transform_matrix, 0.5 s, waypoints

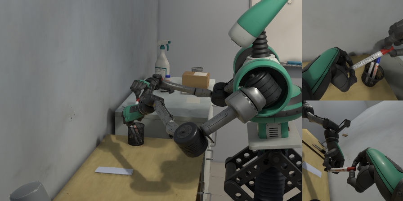R 570 -191 224, 36 72 -60, 0 64 77, 1, tips 18 34 106, 19 56 108, 7 44 70, -10 40 63, -21 39 57. L 568 -121 149, 7 -66 -75, -100 -7 -3, 0, tips 16 -37 105, 19 -57 107, 6 -43 71, -10 -40 108, -20 -39 57. Camera 163 1657 753, 17 -95 -27, -98 -18 1
right matrix: -0.933 -0.004 0.359 0.570 0.272 0.644 0.715 -0.191 -0.234 0.765 -0.600 0.224; gripper: 0.001; thumb: 0.018 0.034 0.106; index: 0.019 0.056 0.108; middle: 0.007 0.044 0.070; ring: -0.010 0.040 0.063; little: -0.021 0.039 0.057
left matrix: 0.028 -0.997 0.067 0.568 -0.748 -0.066 -0.661 -0.121 0.664 -0.031 -0.747 0.149; gripper: 0.000; thumb: 0.016 -0.037 0.105; index: 0.019 -0.057 0.107; middle: 0.006 -0.043 0.071; ring: -0.010 -0.040 0.108; little: -0.020 -0.039 0.057

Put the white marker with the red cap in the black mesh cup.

right matrix: -0.933 -0.004 0.359 0.570 0.272 0.644 0.715 -0.195 -0.234 0.765 -0.600 0.226; gripper: 0.000; thumb: 0.018 0.039 0.103; index: 0.020 0.049 0.104; middle: 0.007 0.044 0.065; ring: -0.010 0.041 0.057; little: -0.021 0.041 0.053
left matrix: 0.029 -0.997 0.068 0.568 -0.748 -0.066 -0.661 -0.121 0.663 -0.032 -0.748 0.149; thumb: 0.020 -0.052 0.095; index: 0.022 -0.041 0.095; ring: -0.011 -0.040 0.108
